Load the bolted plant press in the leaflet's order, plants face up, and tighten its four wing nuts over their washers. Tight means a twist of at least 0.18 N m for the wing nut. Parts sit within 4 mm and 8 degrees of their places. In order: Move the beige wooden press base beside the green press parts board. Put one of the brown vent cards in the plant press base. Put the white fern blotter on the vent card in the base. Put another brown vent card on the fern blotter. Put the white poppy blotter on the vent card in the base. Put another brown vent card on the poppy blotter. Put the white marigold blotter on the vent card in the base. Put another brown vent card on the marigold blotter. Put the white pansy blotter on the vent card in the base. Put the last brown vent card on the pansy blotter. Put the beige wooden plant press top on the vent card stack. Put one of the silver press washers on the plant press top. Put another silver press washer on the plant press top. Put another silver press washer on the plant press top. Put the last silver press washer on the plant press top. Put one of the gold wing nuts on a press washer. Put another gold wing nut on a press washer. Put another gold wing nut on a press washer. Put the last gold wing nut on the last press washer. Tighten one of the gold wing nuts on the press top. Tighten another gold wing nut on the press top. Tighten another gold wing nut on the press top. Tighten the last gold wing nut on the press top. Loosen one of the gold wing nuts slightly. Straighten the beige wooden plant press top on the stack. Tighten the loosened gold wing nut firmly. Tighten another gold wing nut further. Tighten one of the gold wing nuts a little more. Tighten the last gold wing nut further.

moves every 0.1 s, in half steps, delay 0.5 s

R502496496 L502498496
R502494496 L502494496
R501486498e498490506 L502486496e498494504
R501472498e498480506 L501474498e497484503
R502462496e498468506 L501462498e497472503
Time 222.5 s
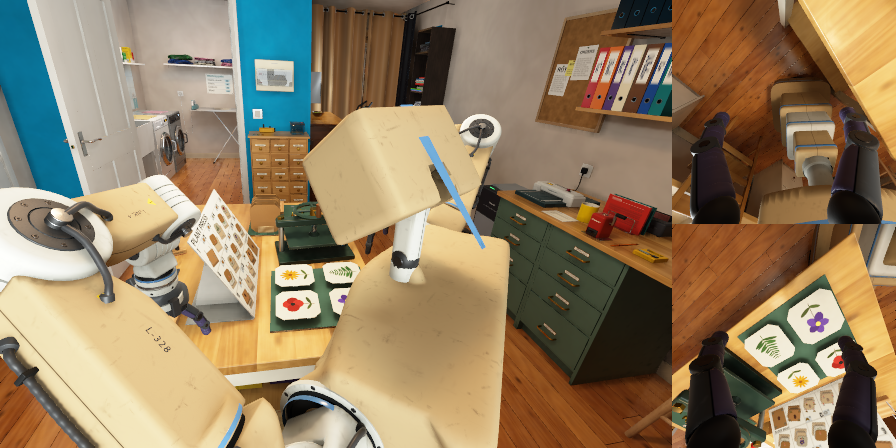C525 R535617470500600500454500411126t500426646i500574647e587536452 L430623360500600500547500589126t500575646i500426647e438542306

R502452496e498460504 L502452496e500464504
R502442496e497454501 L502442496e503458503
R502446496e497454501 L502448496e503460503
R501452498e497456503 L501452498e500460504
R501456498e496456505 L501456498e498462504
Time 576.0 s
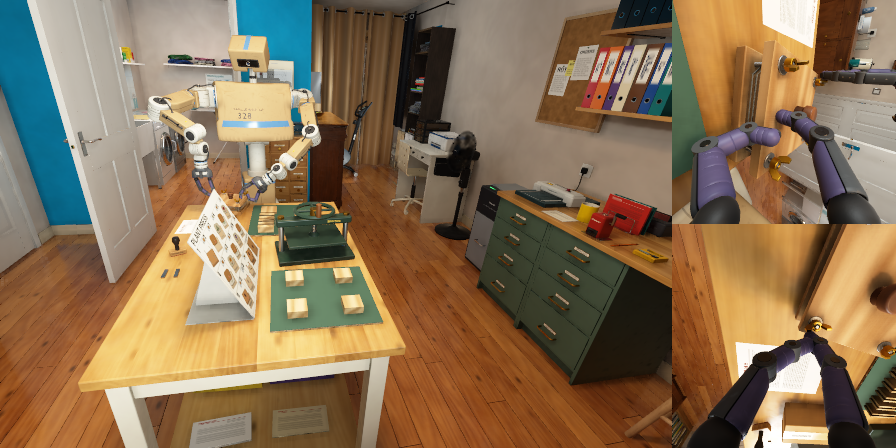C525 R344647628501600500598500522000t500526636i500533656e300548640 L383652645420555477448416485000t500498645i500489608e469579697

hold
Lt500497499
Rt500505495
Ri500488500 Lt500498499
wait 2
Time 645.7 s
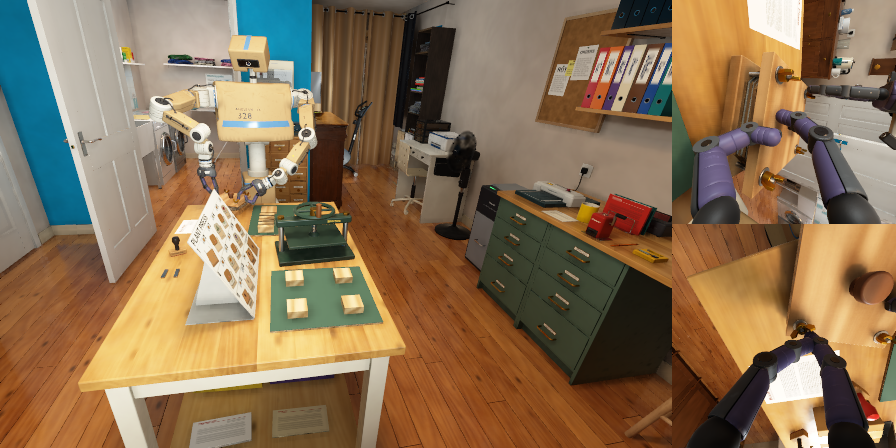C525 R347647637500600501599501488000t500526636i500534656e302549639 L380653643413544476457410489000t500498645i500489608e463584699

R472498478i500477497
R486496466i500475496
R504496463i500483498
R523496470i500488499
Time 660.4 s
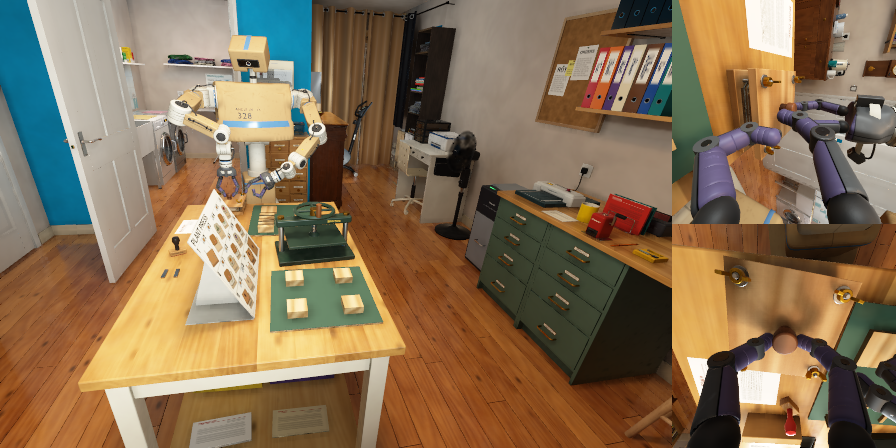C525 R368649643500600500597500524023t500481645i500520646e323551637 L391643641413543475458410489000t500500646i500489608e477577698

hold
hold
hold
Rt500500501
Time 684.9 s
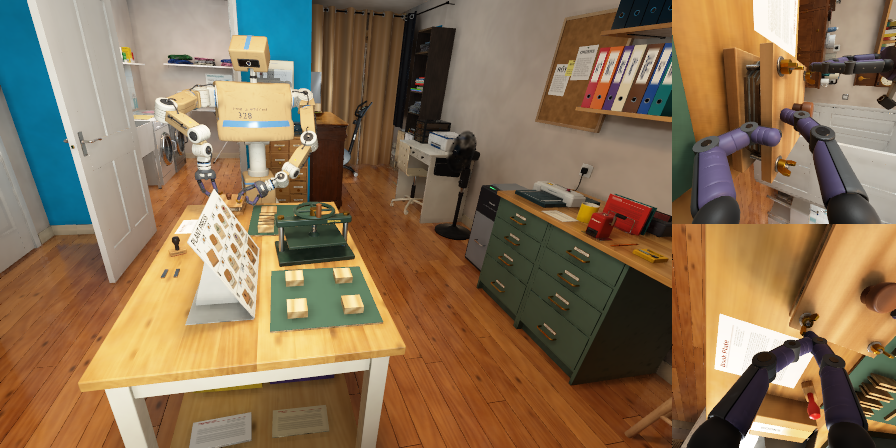C525 R350647621500600500590500544000t500525637i500532656e307549638 L382654645413537468465407488000t500502647i500489608e465588704

R483500504t500507494i500483499 Lt500485493
R483498504t500507494i500481498 Lt500484492
R484498507i500476496
R486498507t500509492i500482498
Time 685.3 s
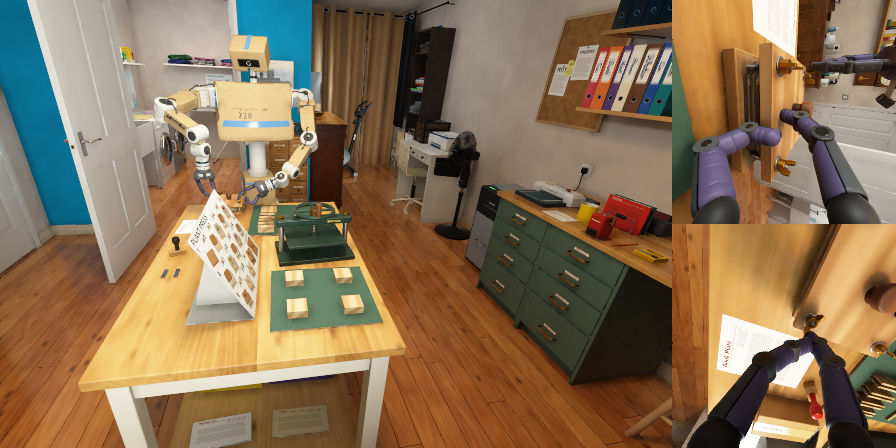C525 R348647620500600500590500544000t500526637i500533656e306549638 L382654645413536468465407488000t500502647i500489608e465588704

R487500510t500506495i500485498 Lt500484492
R490498513t500507495i500486498
R492498514t500507494i500486498 Lt500484491
R493498512t500506495i500486499
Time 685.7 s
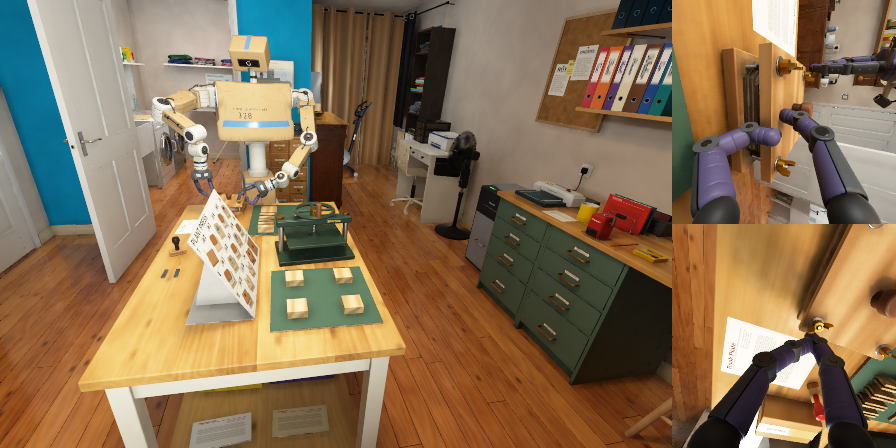C525 R346647620500600499590500543000t500526637i500533657e304549639 L381654644413536468466407488000t500501647i500489608e465588704

R494498515t500506494 Lt500484491
R498498516 Lt500484491
R500498515 Lt500483491
R501498513i500486500
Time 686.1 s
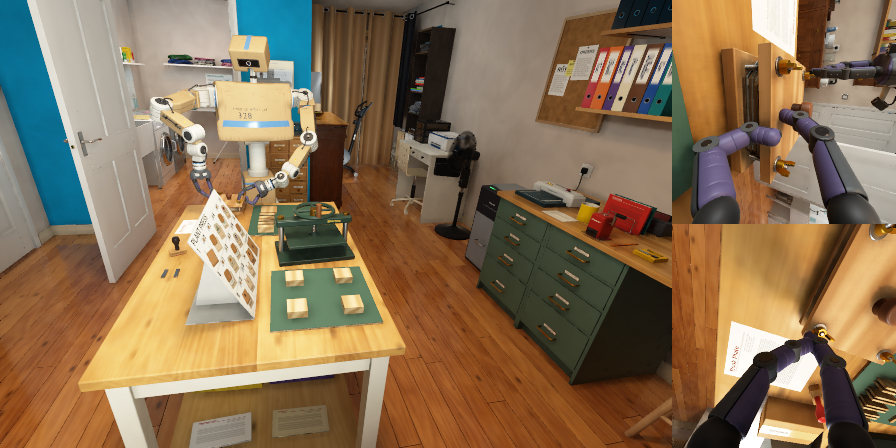C525 R344647622500600499590500543000t500526637i500533656e301549639 L381654644413536468466407488000t500501647i500489608e465588704

R503498514t500507493
R505500515i500483498
R505500513i500484498
R509498510t500507494i500487499
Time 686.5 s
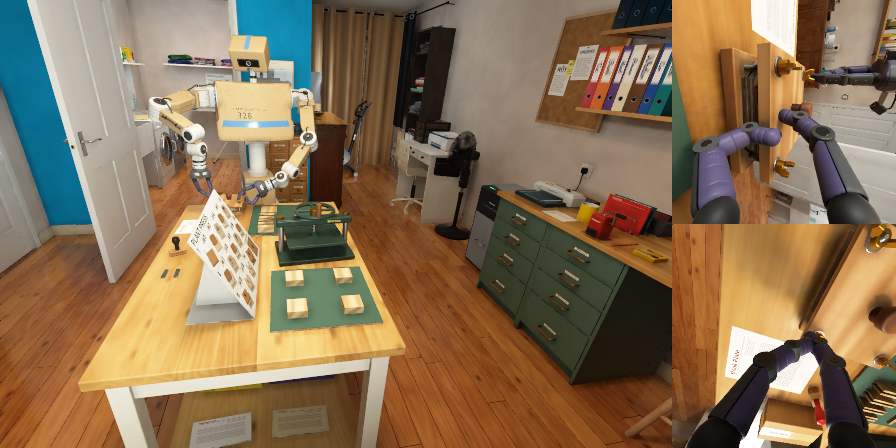C525 R343647624500600499590500543000t500526637i500532656e300549640 L381654644413536468466407488000t500501646i500489608e465588704

R511498509t500508493i500487499
R512498507i500488499 L500516504502500496500
R510498506t500509493i500484498
R513498505t500507494i500487499 Lt500483491
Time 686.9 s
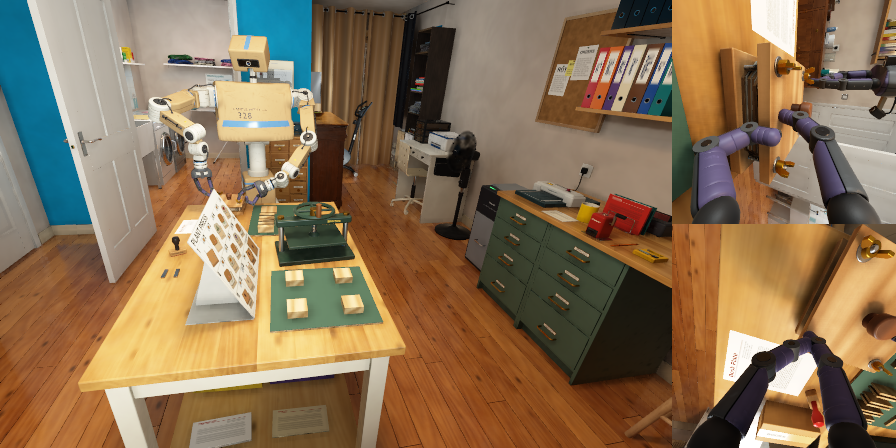C525 R344647627500600499590500543000t500525637i500531656e300550640 L381654644413536468466407488000t500501646i500489608e465588704

R514498503t500507493
R512498503t500508493
R508498501t500508493i500484498
Rt500506494i500487499 Lt500482491
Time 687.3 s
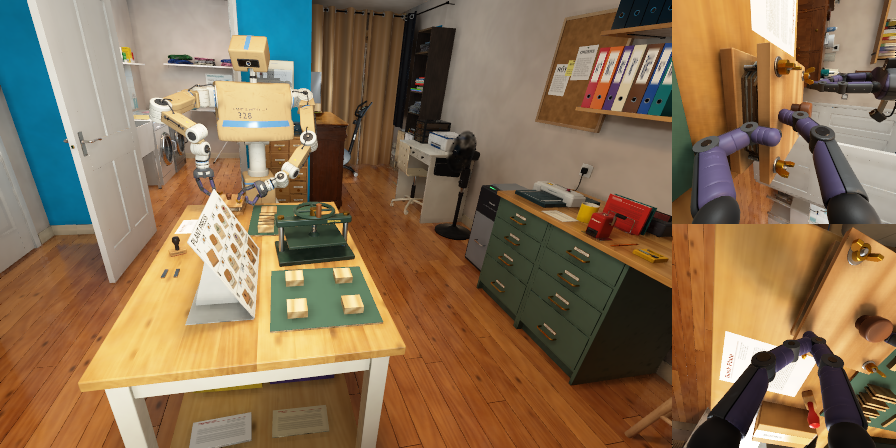C525 R345647628500600499590500544000t500525637i500531656e301550640 L381654644413536468466407489000t500500646i500489608e465588704

Rt500507494
Rt500508493
Ri500484498
R510496496t500507495i500487499
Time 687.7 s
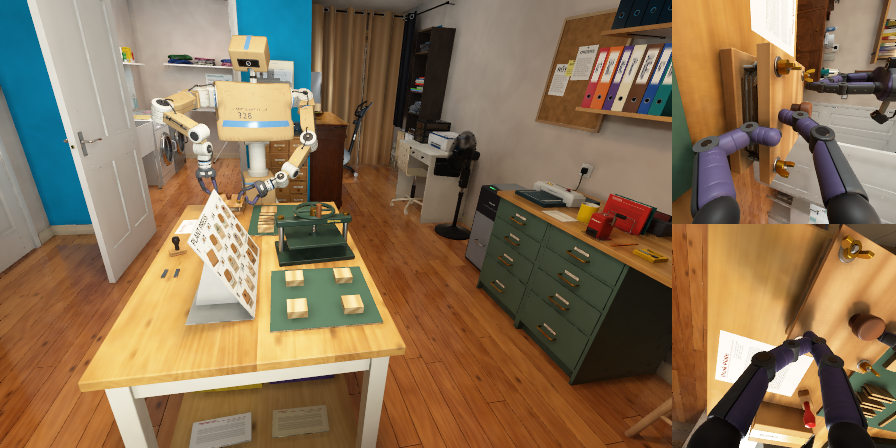C525 R348647629500600500590500544000t500525637i500532656e303550639 L381654644413536468466407489000t500500646i500489608e465589704

R522496489t500507494
R524496479t500508493
R516498472500500500500i500484498
R502498468t500507494i500487499 Lt500483491
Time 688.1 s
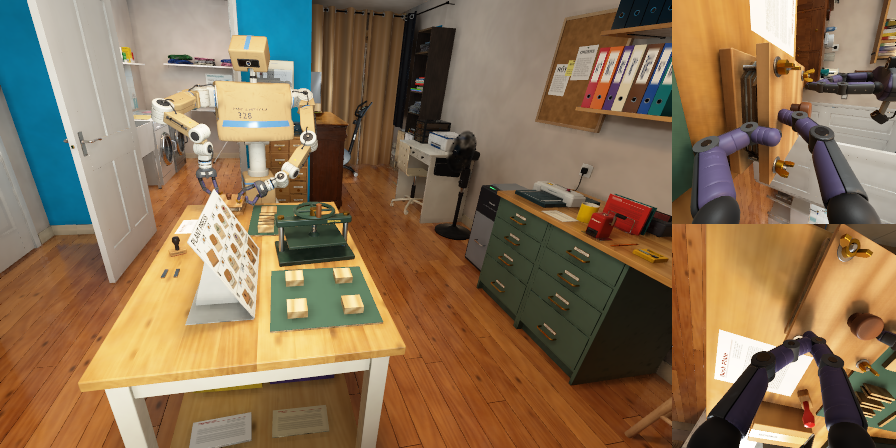C525 R348647629500600500590500544000t500525637i500531656e303551639 L381654644412536468466407489000t500500646i500489608e465588704

R489498469
R478498476t500508493i500483498 L500518504
R470500483t500510492i500486498
R465500496t500507495
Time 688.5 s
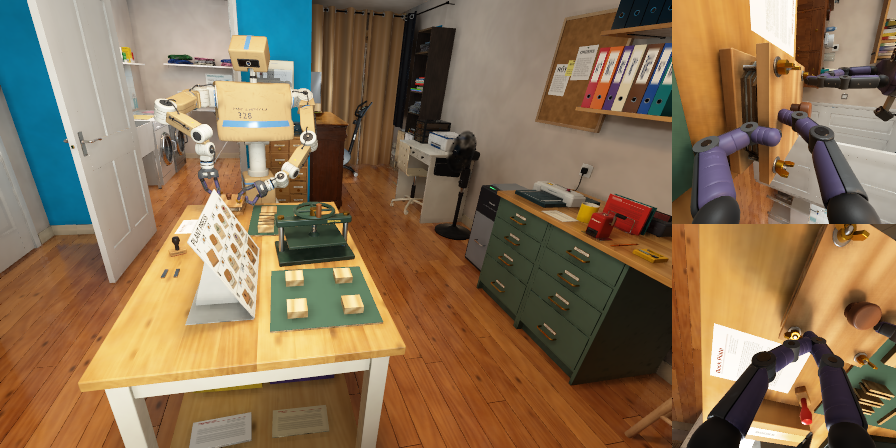C525 R352647625500600500590500544000t500525637i500532656e308551638 L381654644412536468466407489000t500500646i500489608e465588704

R466500510t500507494i500482497
R472498521t500504496i500484498
R480498528t500505496e479492504
R491498533t500505496i500486499
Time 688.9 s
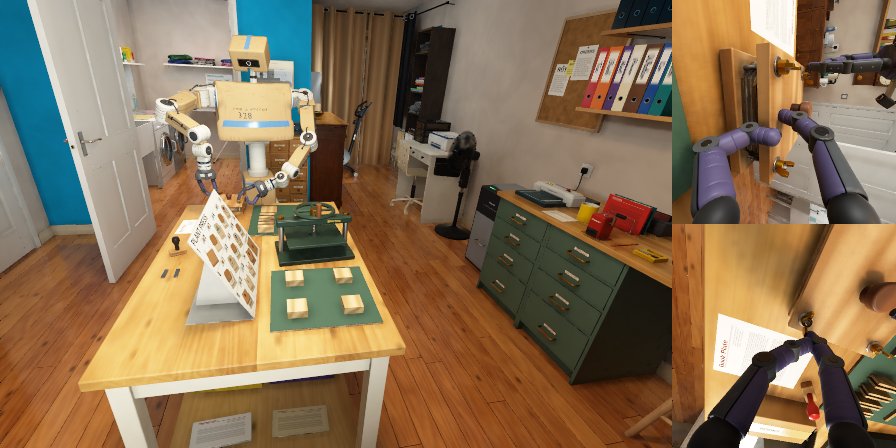C525 R349647620500600500590500544000t500526636i500533656e306550638 L381654644412536468466407489000t500500646i500489608e465589704

R503500534
R508498523t500505495
R503498510i500487500
R500498500
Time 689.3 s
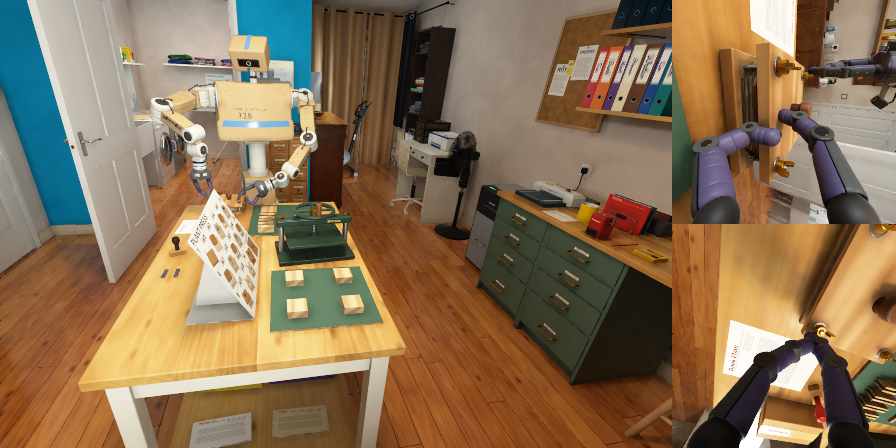C525 R344647622500600499590500543000t500526636i500533656e301549639 L381654644412536468466407489000t500500646i500489608e465589704

Rt500506494
Rt500506494
Ri500486499
Rt500506495i500484498
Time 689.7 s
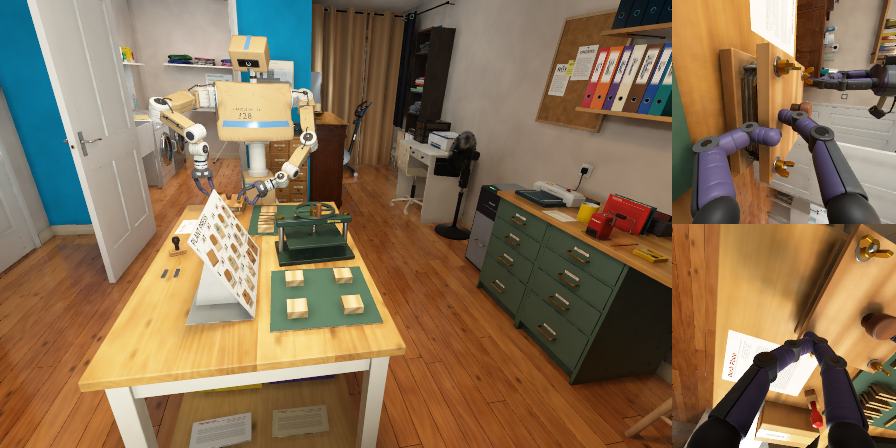C525 R344647627500600500590500544000t500526637i500532656e300549640 L381654644412536468466407489000t500500646i500489608e465589704

R500498504t500508494i500487499 Lt500483490
R503498508i500487498
R507498509t500506494i500487499
R511500511t500506494i500484498
R511500509t500508493i500487500
R512498507t500509492i500488500 Lt500483491
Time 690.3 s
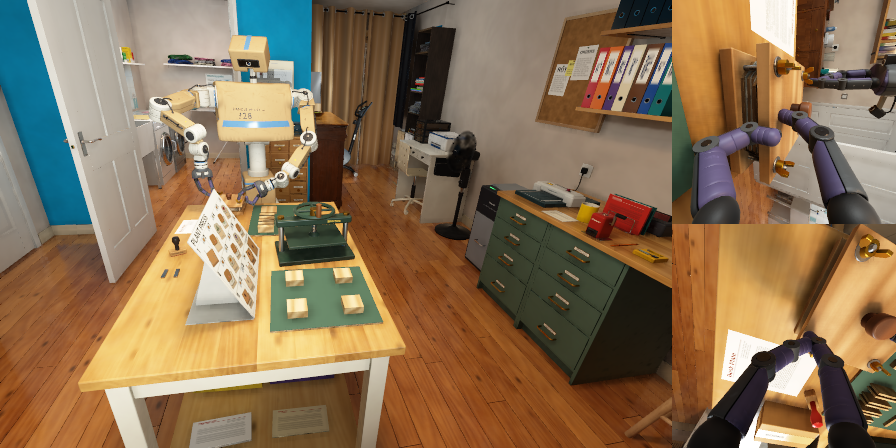C525 R344647627500600500590500544000t500525637i500532656e300549640 L381654644412536468466407489000t500500646i500489608e465589704

R514498503t500507493
R514498502t500509492
R513498499t500508493i500486499
R512498498t500509492i500486498
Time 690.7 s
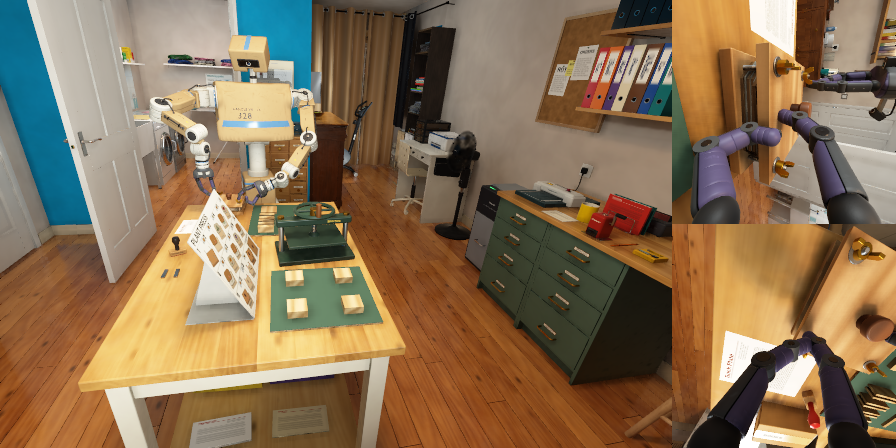C525 R345647628500600500590500544000t500524637i500531656e301550639 L381654644412536468466407489000t500500646i500489608e465589704

R512498496t500507494
R510498496t500508494i500488498
R509498493t500509493i500488499
R507498492t500508493
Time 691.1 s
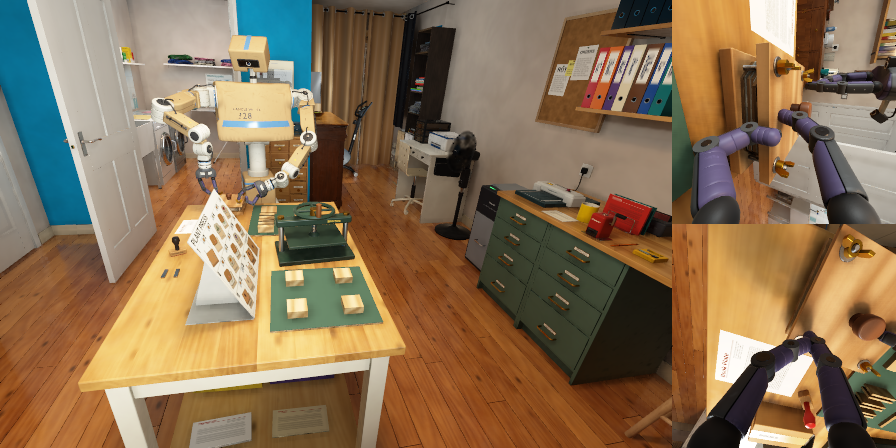C525 R348647628500600500590500544000t500524637i500532657e303550639 L381654644412536468466407489000t500500646i500489608e465589704

R508498490t500506494i500487500
R506498490t500507493
R505498489t500508493i500486499
R500498489t500506495i500485498
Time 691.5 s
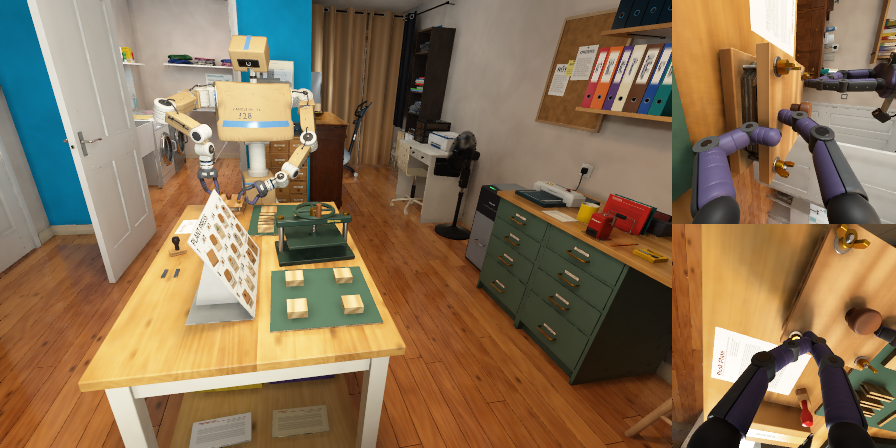C525 R350647628500600500590500544000t500525637i500532656e305550638 L381654644412536468466407489000t500500646i500489608e465589704

R500498489t500507494
R498498488t500508494i500486498 Lt500483491
R496498488
R494498489t500506495
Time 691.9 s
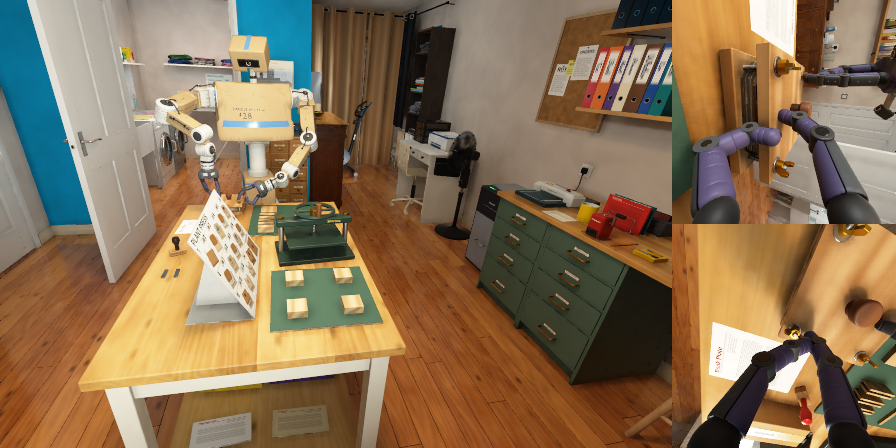C525 R352647625500600500590500544000t500525637i500533657e308550638 L381654644412536468466407489000t500500646i500489608e465589704

R491498490
R489498491t500506495
R489498491i500484498
R486498492i500481498
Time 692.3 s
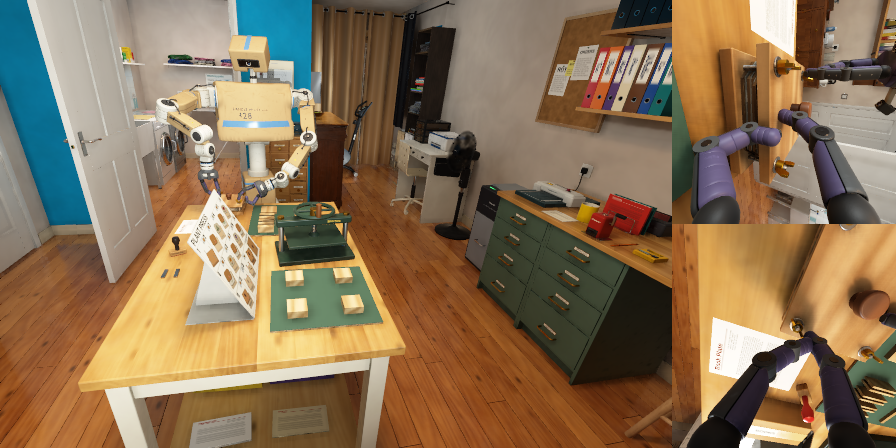C525 R352647623500600500590500544000t500526637i500533656e308550638 L381654644412536468466407489000t500500646i500489608e465589704

R485498494i500478497
R486500497i500476496
Rt500506496i500479497
R498498504t500506495i500484498 L499498502500500500500
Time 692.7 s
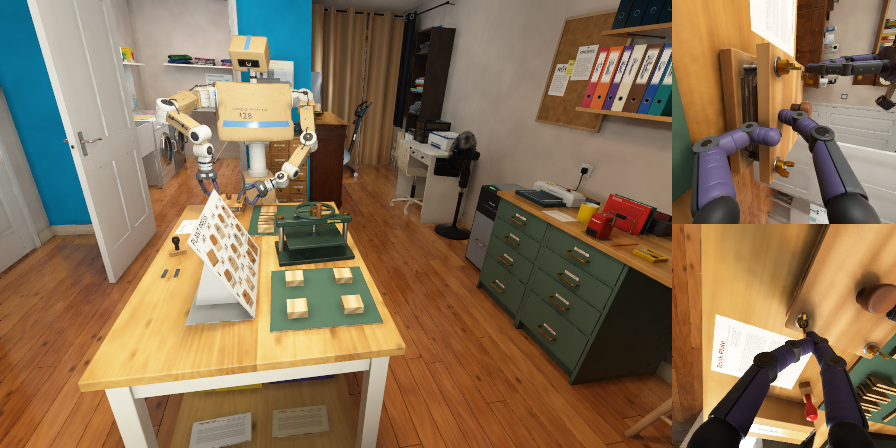C525 R351647621500600500590500544000t500527636i500534656e308550638 L381654644412536468466407489000t500500646i500489608e465589704

R500498504i500485499
Ri500485499
Ri500485499 L503506503t500488492
Rt500505494
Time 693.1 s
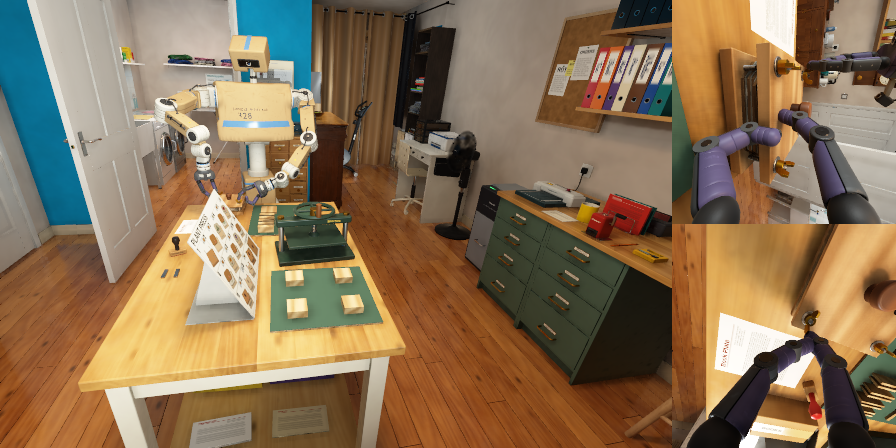C525 R349647620501600500590500544000t500527637i500533656e307550638 L381654644412536468466407489000t500500646i500489608e465589704

Ri500485500 Lt500489493
Lt500491494
Rt500506494 Lt500491495
Rt500507494i500485499 Lt500492496
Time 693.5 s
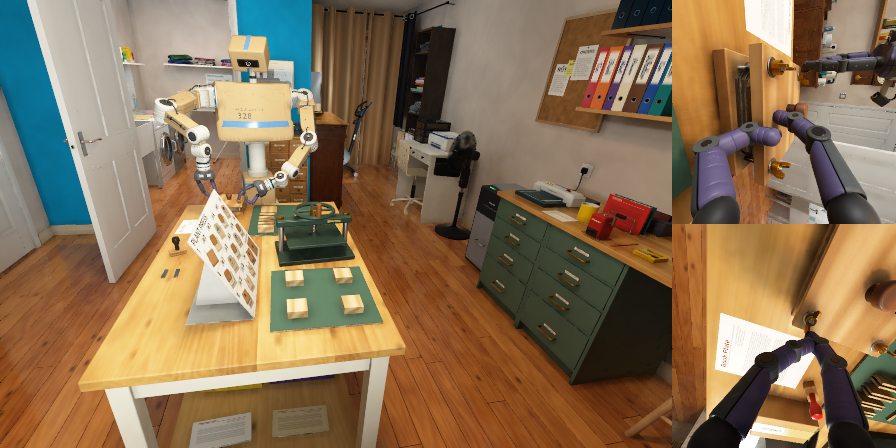C525 R349647620500600500590500544000t500527636i500534656e307550638 L380652644412535468467406489000t500494644i500489608e465588704

Rt500506495i500484498 Lt500493496
R500490504i500486498 Lt500493496
R500480504t500508494i500484497 Lt500494496
R501472520i500483497 Lt500495497
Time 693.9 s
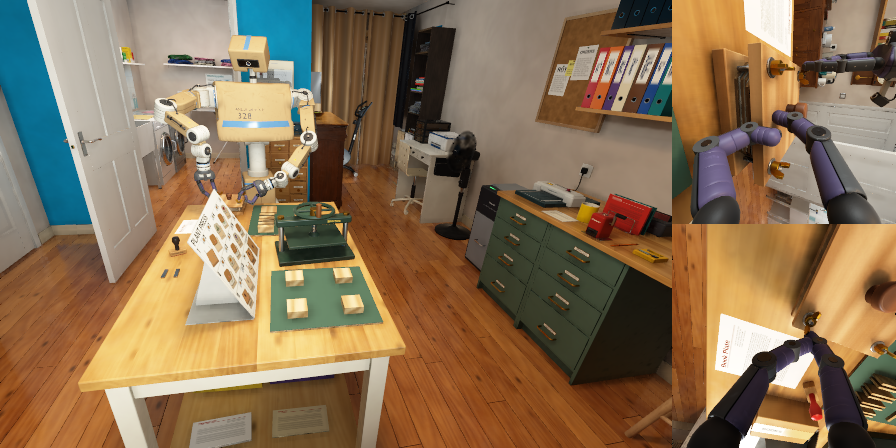C525 R349647620500600500590500544000t500525637i500533657e307550638 L380652644412535468467406489000t500494643i500489608e465588704

R501470544t500506495i500486499 Lt500495497
R503476571 Lt500496498
R506484587t500505495 Lt500497498
R505490597e497502501 Lt500497499
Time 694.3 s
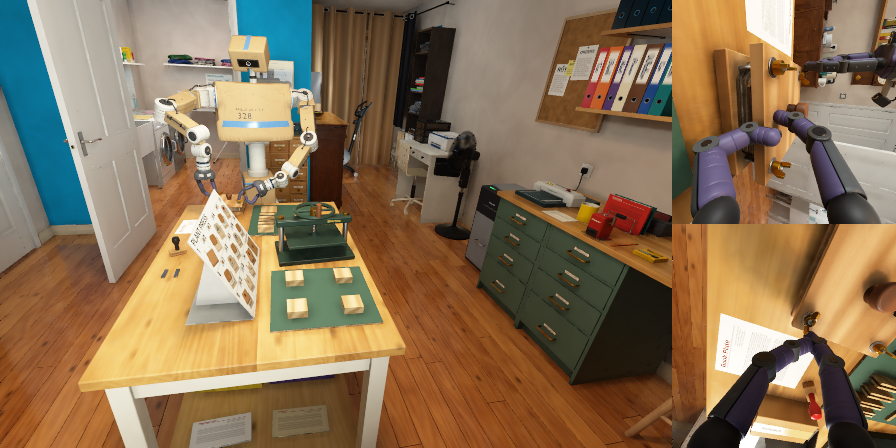C525 R349646620500600500590500544000t500525637i500533656e307550638 L380653644412535468467406489000t500495644i500489608e465588704

R505492597e508492497 Lt500497499
R506492596i500486500e518492494 Lt500497499
R506492591t500506494e525494493 Lt500497499
R503494571i500485499e526494494 Lt500498499
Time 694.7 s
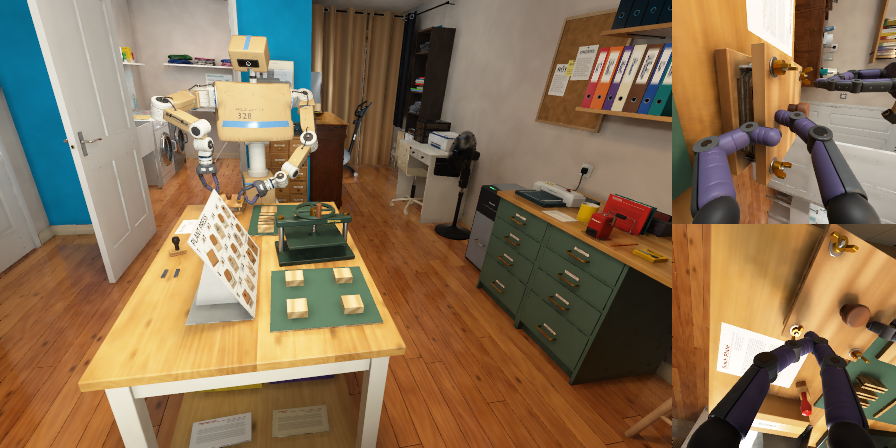C525 R350642630500600499590500544000t500526637i500533656e304548638 L381653644412535468466406489000t500497645i500489608e465588704

R502494542t500506494i500486499e519492495
R501496518t500507494e508494497
R500498506t500508494i500485498e501496498 Lt500498499
Rt500509493i500487498e498498499
